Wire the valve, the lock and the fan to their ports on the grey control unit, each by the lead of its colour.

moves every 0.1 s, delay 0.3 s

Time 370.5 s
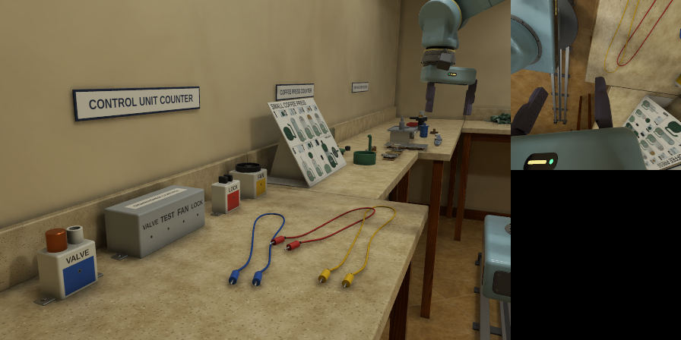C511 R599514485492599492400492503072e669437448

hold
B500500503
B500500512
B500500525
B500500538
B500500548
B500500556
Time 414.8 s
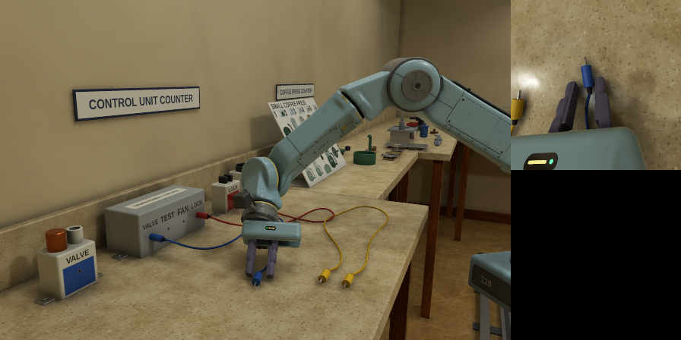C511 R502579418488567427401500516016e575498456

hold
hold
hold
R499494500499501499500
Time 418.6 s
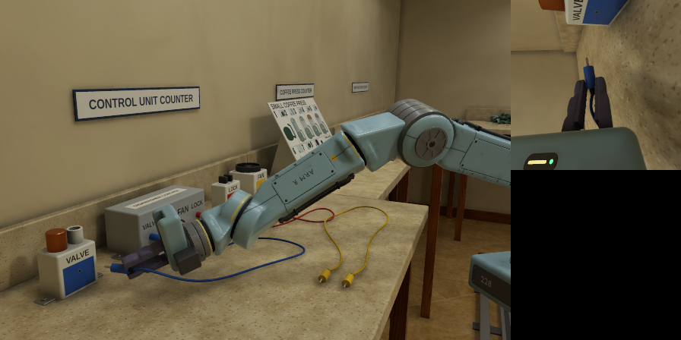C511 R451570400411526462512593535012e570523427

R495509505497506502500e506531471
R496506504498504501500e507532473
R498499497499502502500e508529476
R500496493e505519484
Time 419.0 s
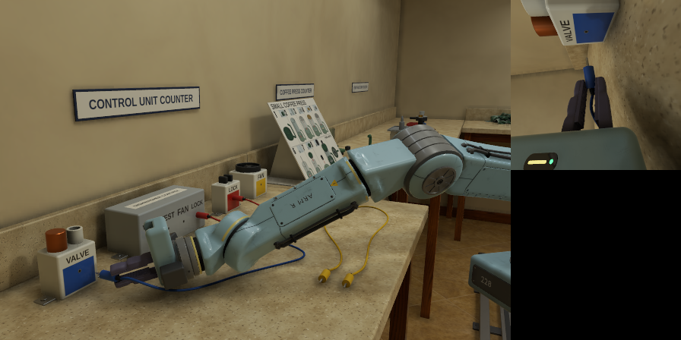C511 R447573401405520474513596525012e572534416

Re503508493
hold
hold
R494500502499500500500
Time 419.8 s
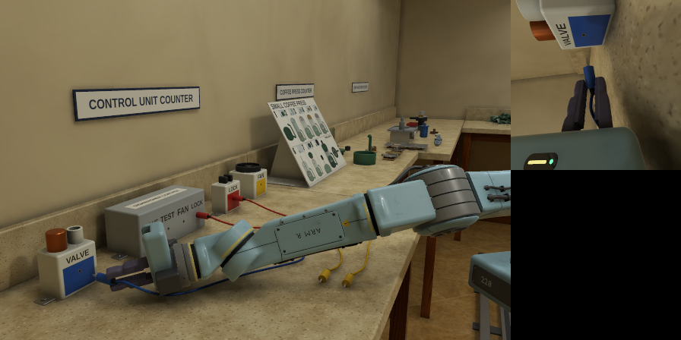C511 R445573401404517477512597523012e572544413

hold
hold
hold
R497500502
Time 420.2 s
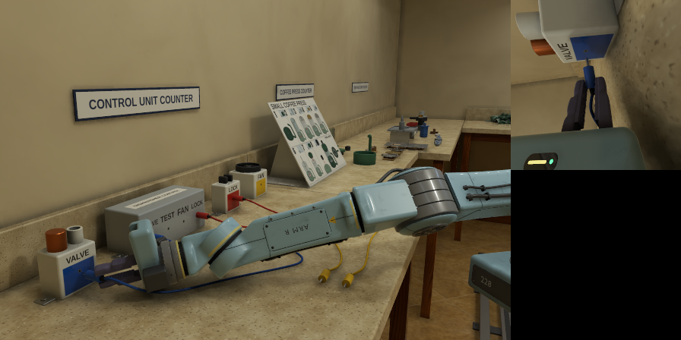C511 R441573403404518477513597522012e569546418

R493499504
R492499504
R494499504499500500500
R495500504
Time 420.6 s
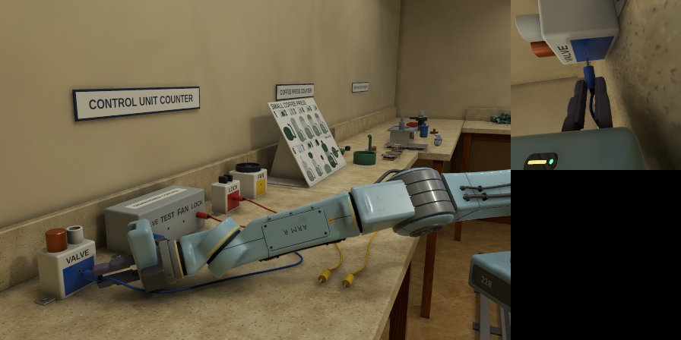C511 R439573404404518477513597523012e568547421

hold
hold
R501501503
R504501502
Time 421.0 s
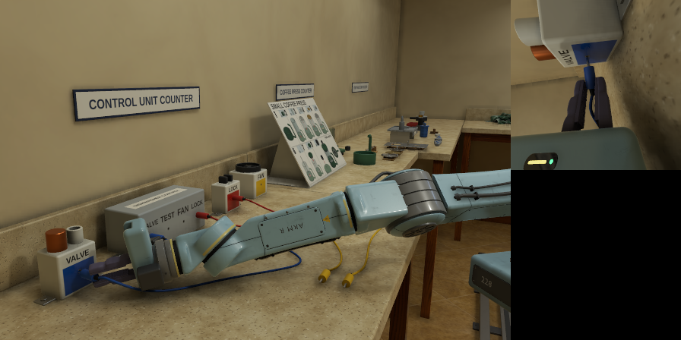C511 R439573403405518476513597522012e567548423

R504500500
R500499502
R497500504
R495500504
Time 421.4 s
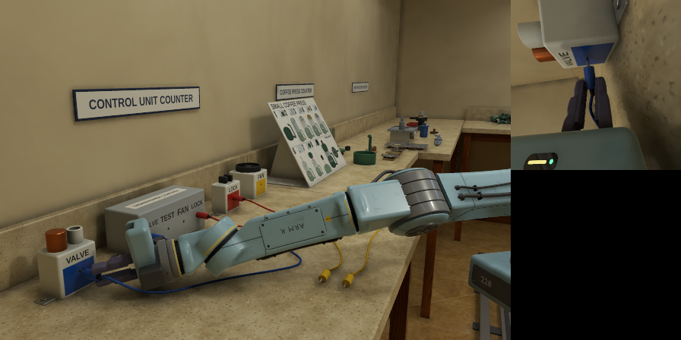C511 R440573404404518477513597522012e568546421

hold
hold
hold
R500500502
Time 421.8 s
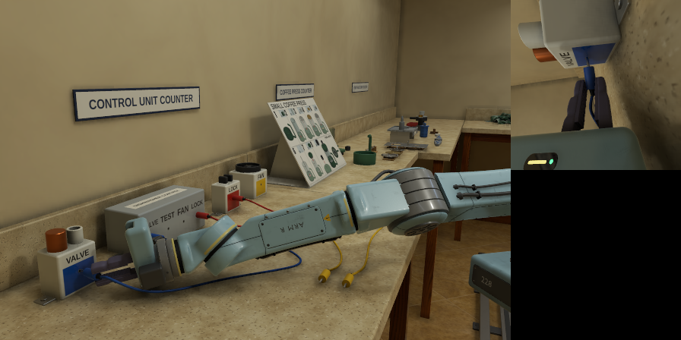C511 R439573404405518477513597522012e567547422

R503500501
R503500498
R501500494
R497500495
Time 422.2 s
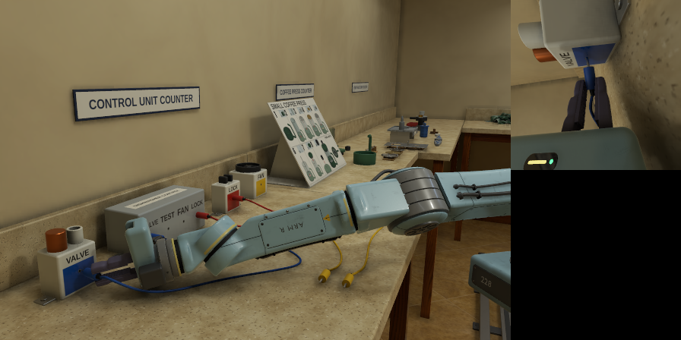C511 R440573405404518477513597522012e568546421

R495500500
R495500502
R495500502
R497500502
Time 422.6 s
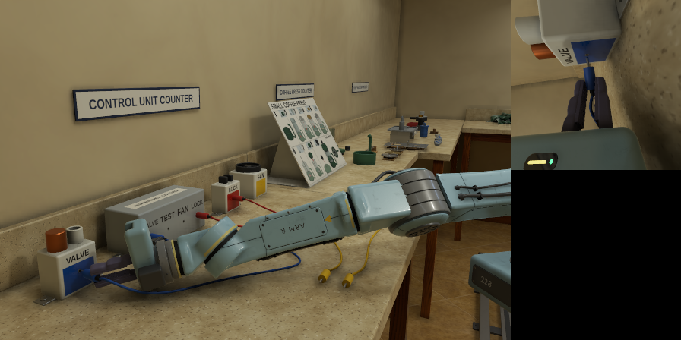C511 R439573403404518478513597522012e567547423

hold
hold
R496500503
R494499504
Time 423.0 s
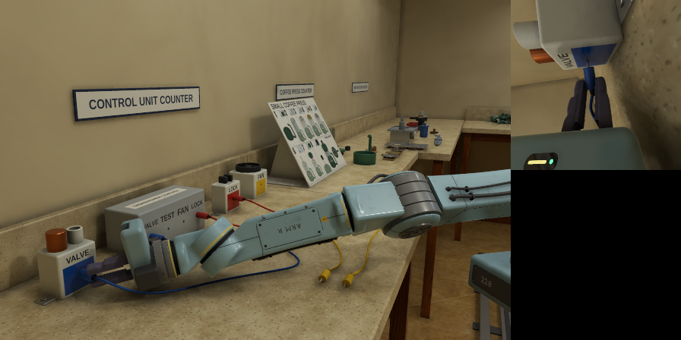C511 R438573403404518477513597522012e566549425

R494499505
hold
hold
hold
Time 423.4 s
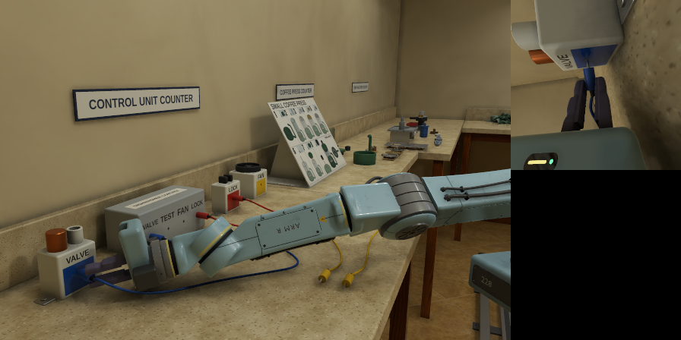C511 R437573403405519476513597522012e565551429

R502504500501501500500e504499487
R507502499e510495471
R512500495500501500500e514492467
R515498493e516489466
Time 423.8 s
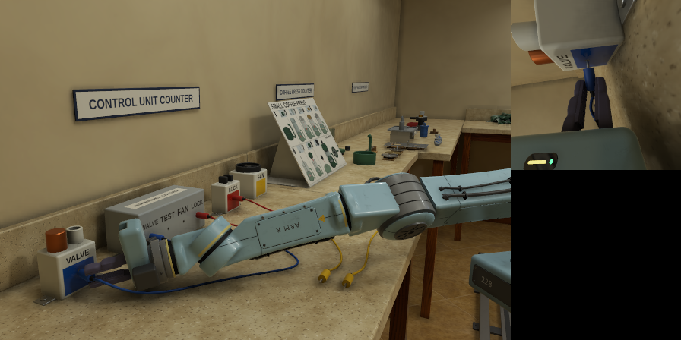C511 R437573403405518476513597522013e566550427

R514498493e513492473
R511500494
R506500497
hold
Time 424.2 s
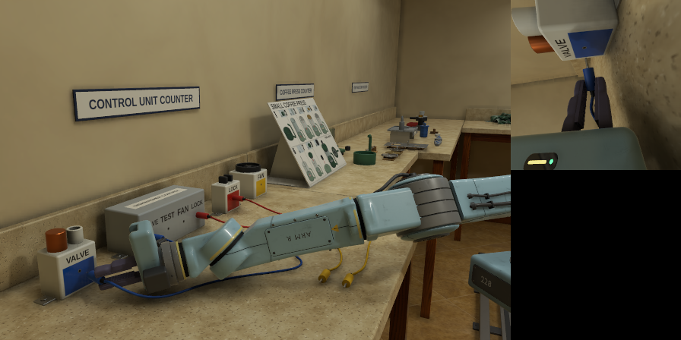C511 R443573401404518477513597522012e572547413

hold
hold
hold
hold
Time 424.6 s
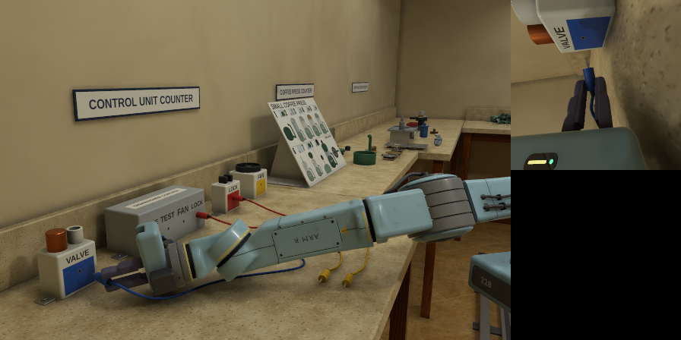C511 R445573400404518477513597522012e573546411

R501499499502498499500
R503498498504496498500
R506497497506494497500
R508497496507491495500
R509497495509489494500
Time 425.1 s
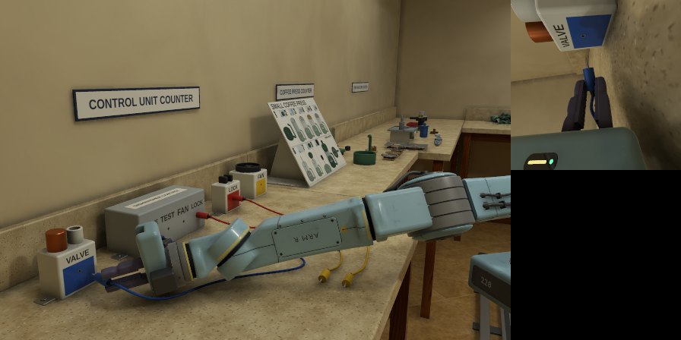C511 R445573400405520475514596525012e573544411

R511497495511488494500
R512498495512487495500
R512498496512487495500e501490501
R512499497512487495500
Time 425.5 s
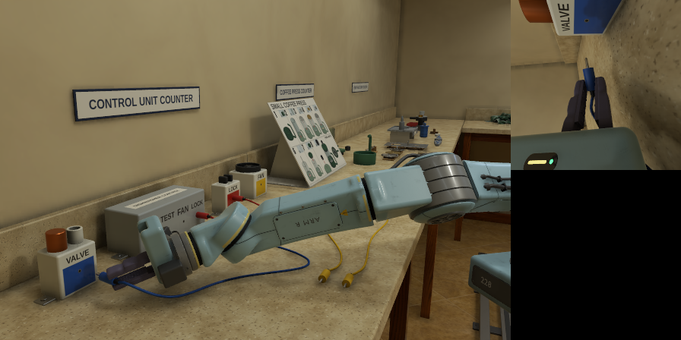C511 R449572398412532465516590541012e573536412

R512499496512487496500
R512499497513488497500
R512500497513488497500
R513500496512488497500
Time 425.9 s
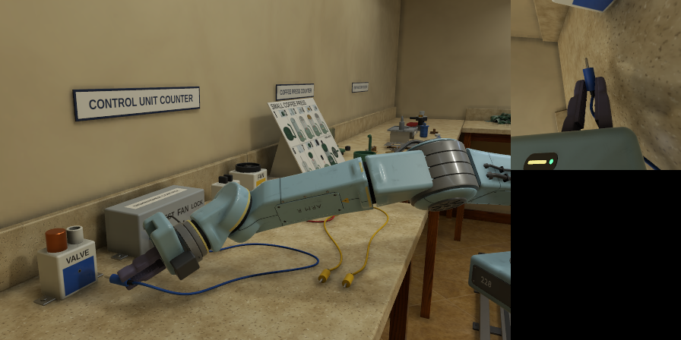C511 R455571396422544455512580559012e574532413

R512500497513488498500
R513500497513487499500
R513500497513487499500
R513501497513488499500
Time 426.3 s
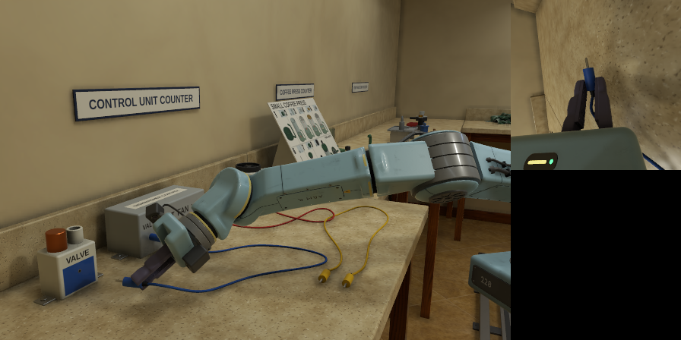C511 R460571395433556452502566575012e575529413

R512501497513488500500
R512502498513488501500e504499494
R512502498513488501500
R512503498513488501500
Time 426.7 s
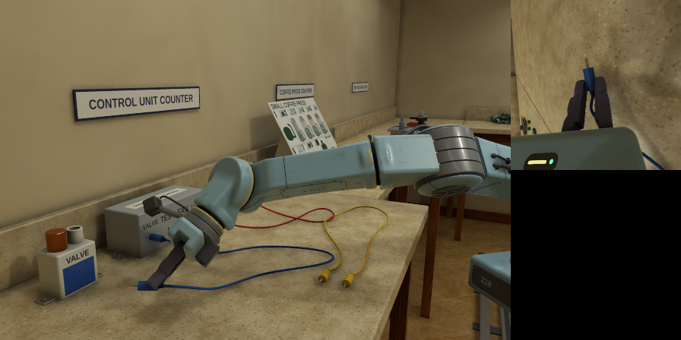C511 R466571393442566452487550586012e576527412

R512502498514488502500
R512504498513488503500
R512505498513488504500
R511506499512488504500
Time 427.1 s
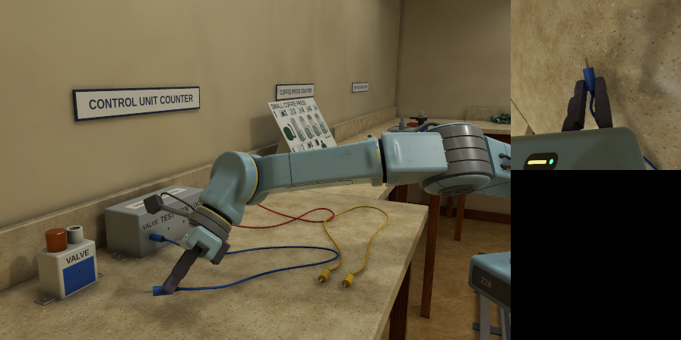C511 R471572393449574457469531590012e578526409

R509506499512489504500
R507508500511490504500
R505508499509491504500
R503508499506494503500
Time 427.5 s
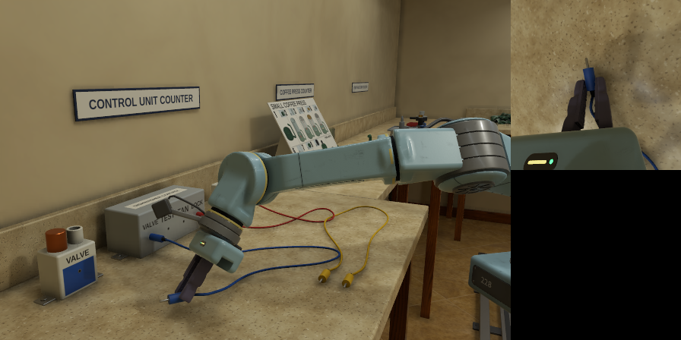C511 R476575392451579462452512587012e581524405

R502508500504497502512
hold
R500501500
hold
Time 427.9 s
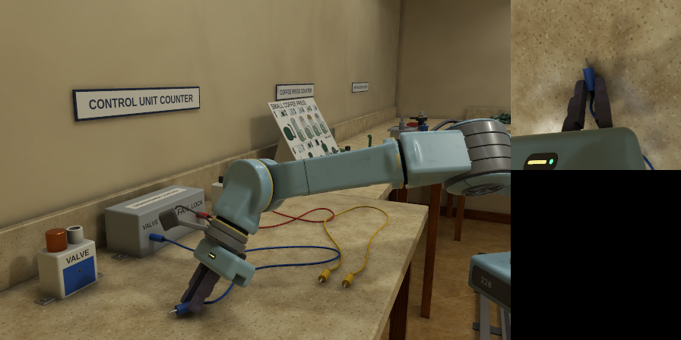C511 R477578392451580465443501582014e583525402

hold
hold
hold
hold
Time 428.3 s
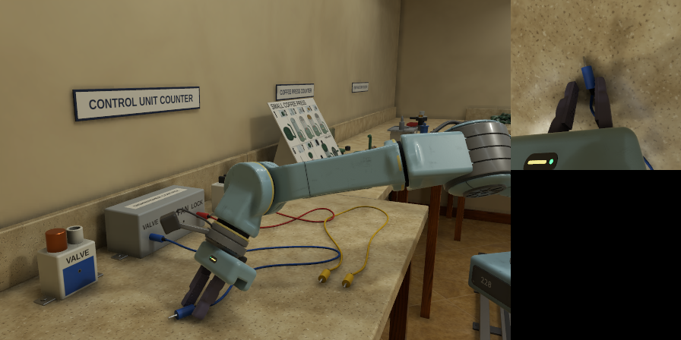C511 R477579392451580466443500582024e583525402

R500500500498499503500e502500497
R500500501497498505500
R500499502495498507500
R499498503494498509500
R500499503495498508500
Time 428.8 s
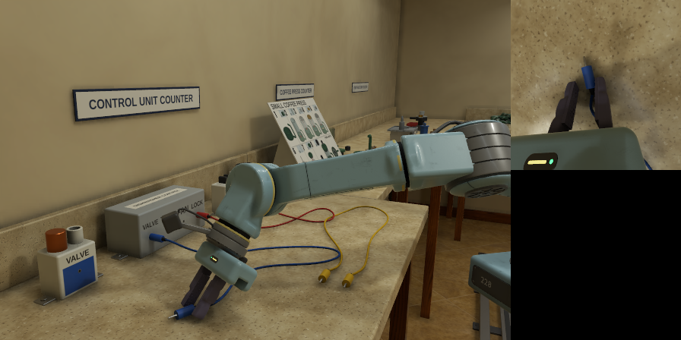C511 R478579392448577463442500581024e584524401

R500500502496498506500
hold
hold
hold
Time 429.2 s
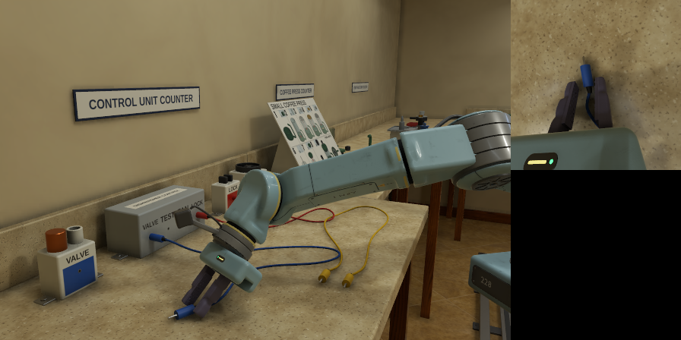C511 R477578393441568455439500579024e584521402

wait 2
R500501497499500500500
R499502495499499500475
R499502496
hold
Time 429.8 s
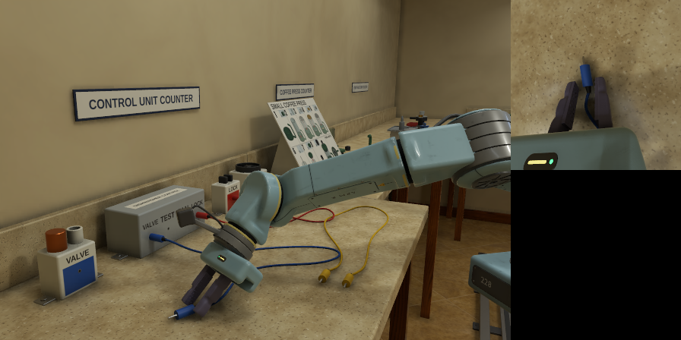C511 R477578393441567455439500579024e584521402

hold
hold
hold
hold
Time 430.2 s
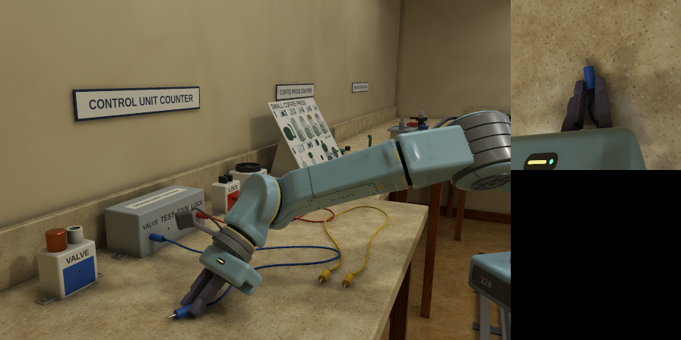C511 R477579392442567454438500579013e584522402

hold
R500494500499501500500
R499487500498502499500
R498486501495505497500
R496489501492508494500
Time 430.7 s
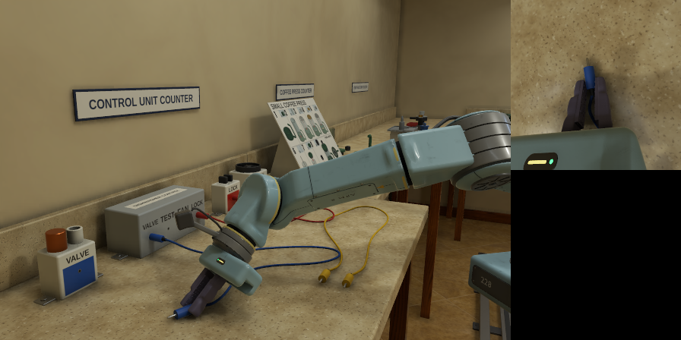C511 R477578392441567454439501579012e584521402

R494490501490511493500
R493489501488512493500
R491490502487512494500
R489491503487512494500e496505504
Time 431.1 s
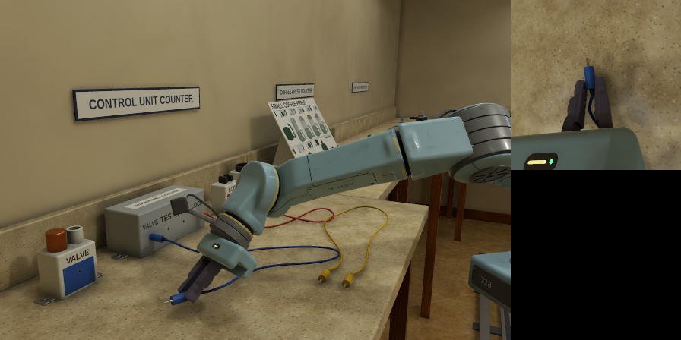C511 R475572392441566454449514585012e584519404

R489493502487512495500e495505504
R488495502487512496500e495504505
R487496503486513496500
R486498503486512496500
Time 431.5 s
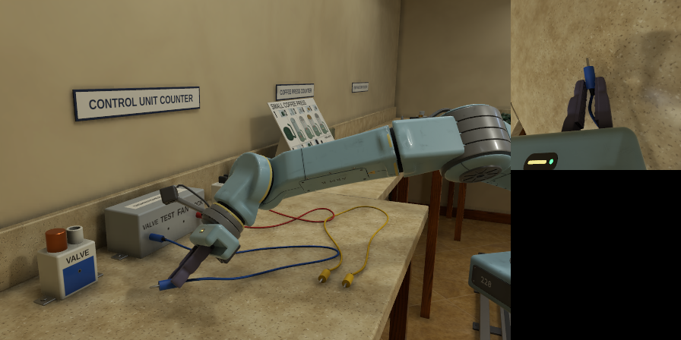C511 R471569393438562452467535588012e582520406

R486498503486512497500
R486498504486513498500
R487499504486513499500
R487501503486512500500
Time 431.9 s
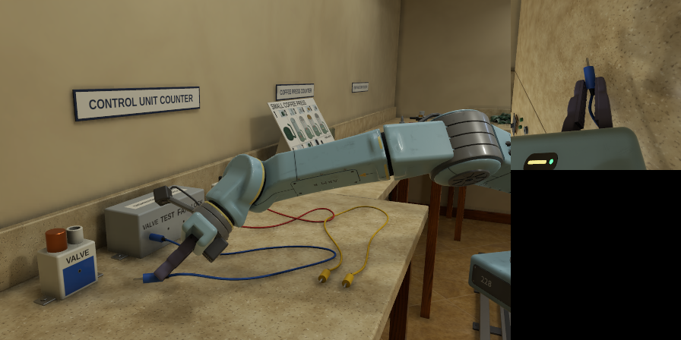C511 R465567394433556452486554583012e579522409

R486502503486512500500
R486502504486513501500
R487503504485513502500e497511500
R487503504485512502500e497513500
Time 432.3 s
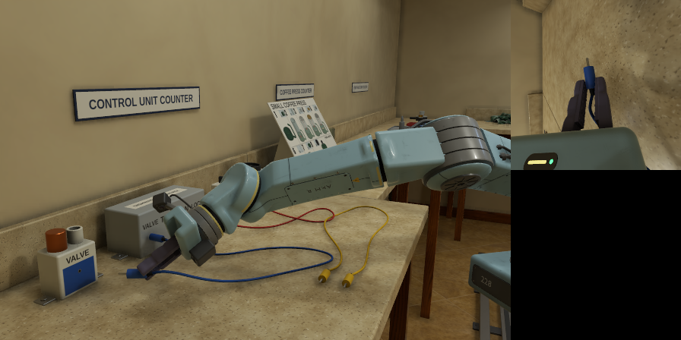C511 R459567396425547454502571570012e577525411

R487504505486512503500
R488504505487512504500
R488506504487513504500
R489507504487513504500
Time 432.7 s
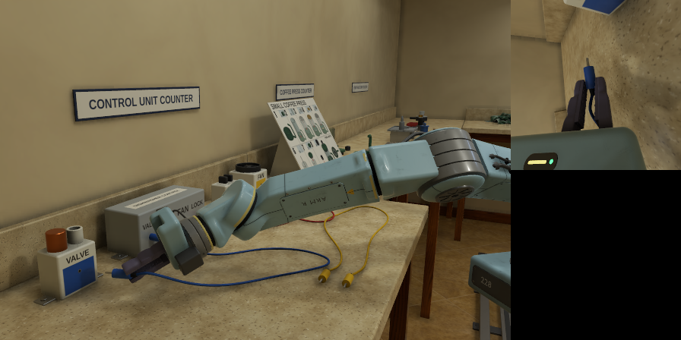C511 R453569398415535460511585552012e575530411

R491506504488511505500
R493506503490509505500
R494505503493507503500
R496504502495505502500
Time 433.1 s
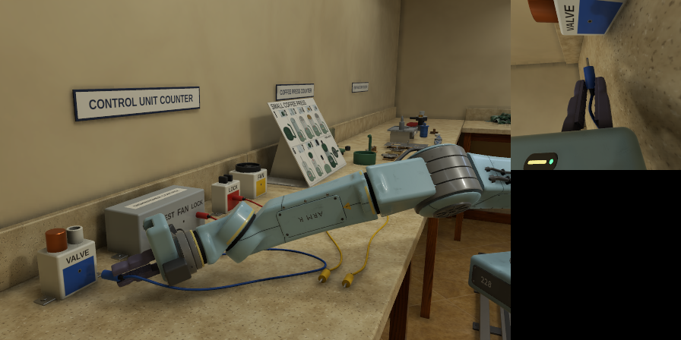C511 R448571399407523471513594532012e574537410

R498502502
hold
hold
hold
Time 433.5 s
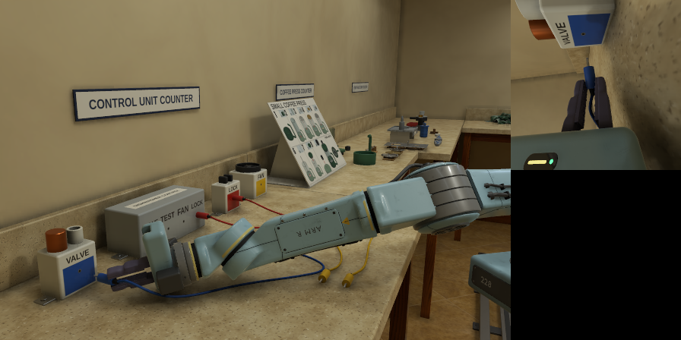C511 R447573400405518476512596523012e574542410

R494500504500501501500
R488499507
R486500508499501500500
R488499507
R493499504
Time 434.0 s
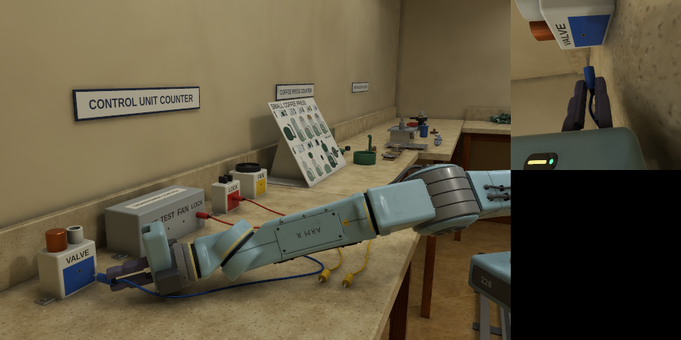C511 R445573401404517477512597523012e572544413

hold
R500500500
hold
hold
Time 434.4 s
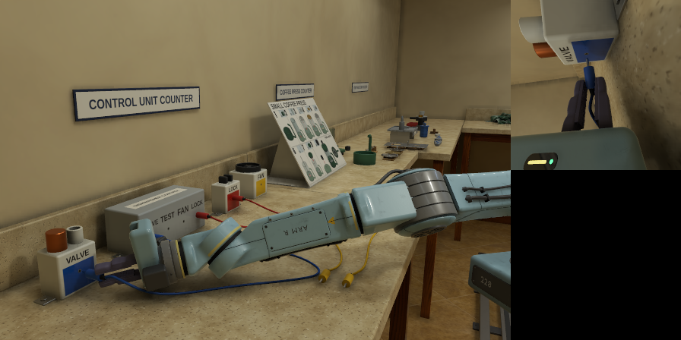C511 R441573404404517477512597522012e569546418

R497500500
R494500502500499500500
R494501504
R495500503
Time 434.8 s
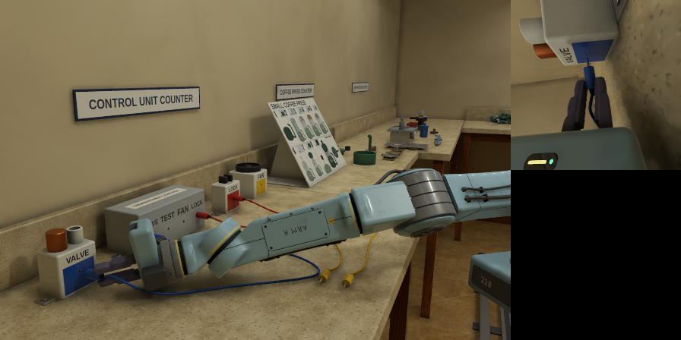C511 R440573404404517477512597522012e569547419

R497500502
hold
R499500501
hold
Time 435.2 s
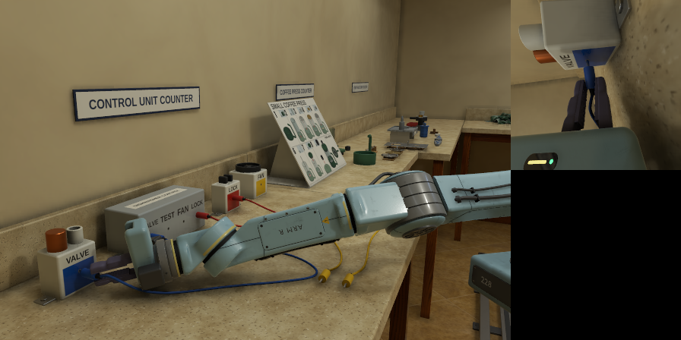C511 R438573405404517477512597522012e567548424

hold
R497500502
R495500504
R495499506500501500500
R495499507
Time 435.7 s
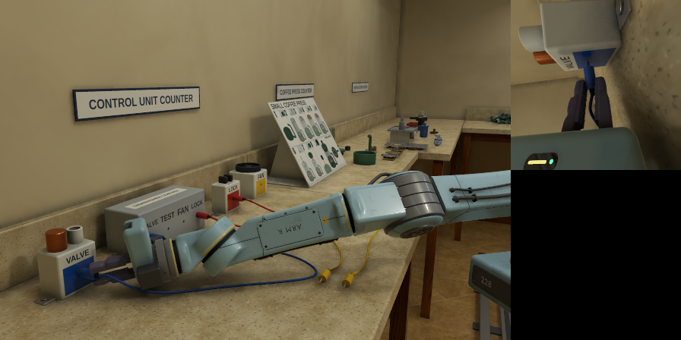C511 R438573405404517476512597522012e566549425

R493499509501502500500
R493499510
R495499510
hold
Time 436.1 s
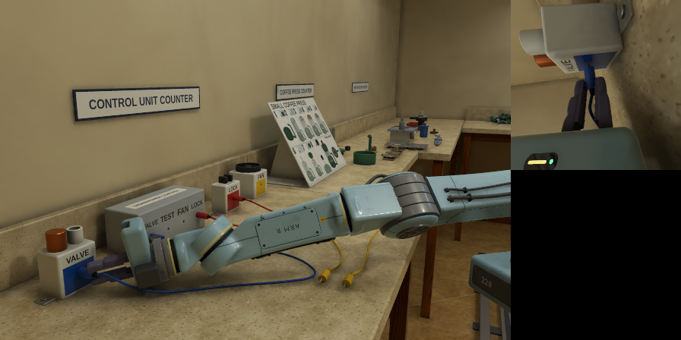C511 R437573405404518476512597523012e565551428

hold
R499500503
R501500499499501500500
R501501499
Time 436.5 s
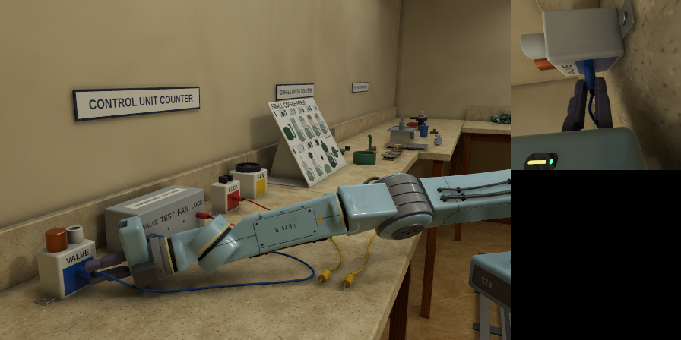C511 R436573406404518476512596523012e565551430

R501501500500500500500
hold
hold
R501500500500500499512
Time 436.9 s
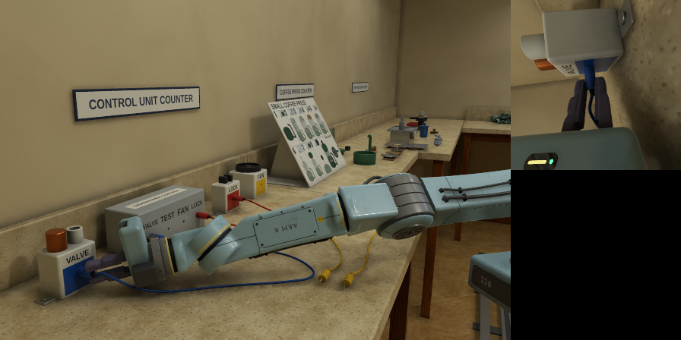C511 R436573406404517477512597523012e565551429

hold
R501500499500500500500
R500500499
hold
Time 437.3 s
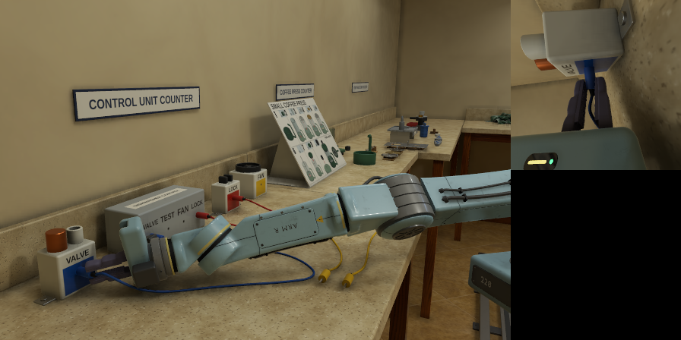C511 R436573406404518477512597523014e565550429

hold
R507501502
R514500504e512482467
R518495503503499498500e514475469
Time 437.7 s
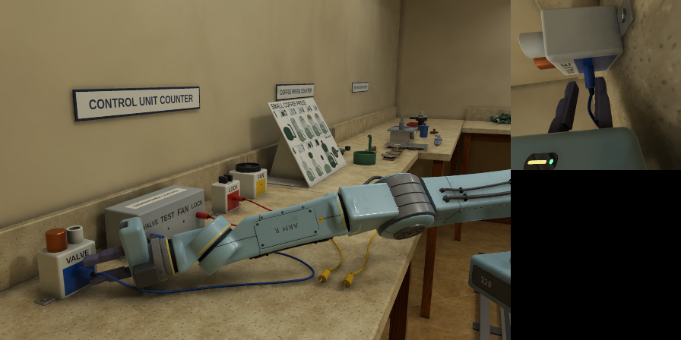C511 R436573405404518477512597523024e565551428

R518494505508497494500e513469480
R521494505512495491500e511462488
R524496504513494490500
R526497505513493489500
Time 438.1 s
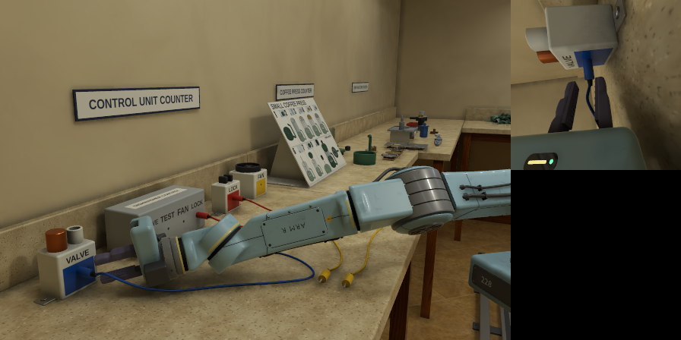C511 R442572407405521476514595526024e571540416

R527497506514492488500
R526497506514491489500
R527498506514491489500
R528499506513491489500e511475498
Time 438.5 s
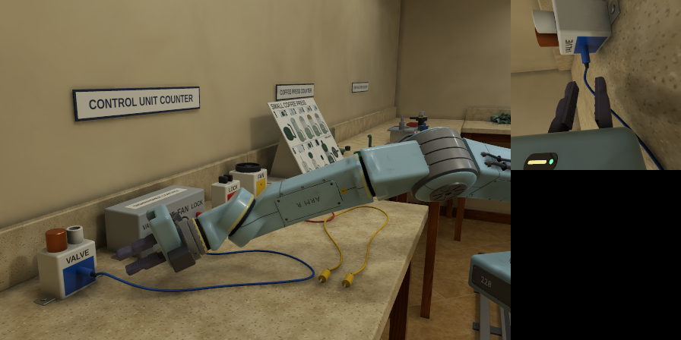C511 R453570410412539473524585546024e575523415

R528498506513490490500e512478497
R528497507513489490500e511480498
R528498507513489491500
R529498507512489492500
